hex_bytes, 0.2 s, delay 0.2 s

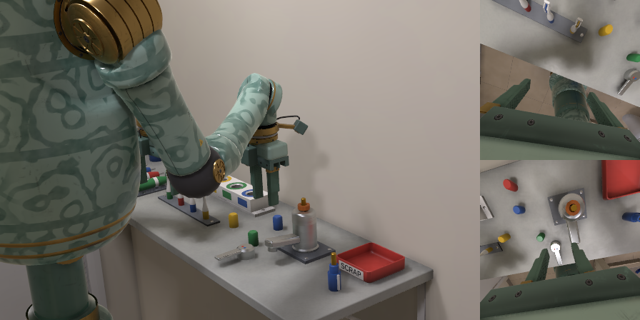R 15 537 1415, 0 100 1, 55 1 -83, 43. L -219 541 1545, -1 100 0, 68 0 -73, 110. Base. Camera 669, -2 31 95, 100 7 0

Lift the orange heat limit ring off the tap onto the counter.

8F18838A08008008009AF800800800800800800000800800800
